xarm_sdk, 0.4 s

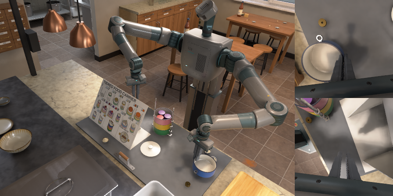R 502 -198 180, 0 0 -100, 87 -49 0, 14. L 566 359 89, 0 0 -100, -11 -99 0, 4. Base. Camera 1393 709 1102, -60 -54 -59, -69 72 4
right.set_servo_cartesian([502.2, -197.7, 179.5, -179.9, 0.1, 60.5])
right.set_gripper_position(92)
left.set_servo_cartesian([566.2, 359.0, 89.3, 179.8, -0.2, -6.4])
left.set_gripper_position(23)
base.move(0.0, 0.0, 0.0)

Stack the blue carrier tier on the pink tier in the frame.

right.set_servo_cartesian([502.4, -198.0, 179.5, -180.0, 0.1, 60.5])
left.set_servo_cartesian([554.7, 269.6, 156.6, 179.9, 0.1, -39.8])
left.set_gripper_position(0)
base.move(-0.1, 0.0, 0.0)
